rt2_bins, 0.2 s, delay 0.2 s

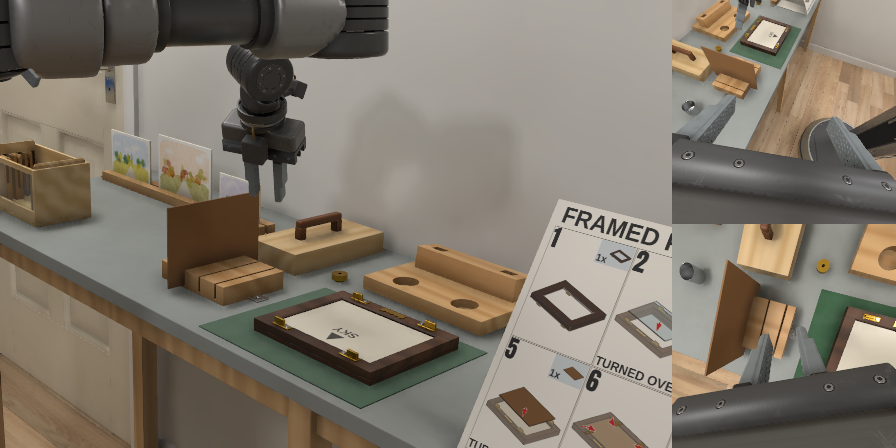R 628 -264 171, 38 12 -92, 12 -99 -8, 30. L 506 124 303, -7 -81 -58, -98 16 -9, 110. Camera -574 -896 525, 88 38 -29, 41 -91 4

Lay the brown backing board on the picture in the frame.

0 131 159 125 123 124 96 186 128 128 128 128 128 128 0
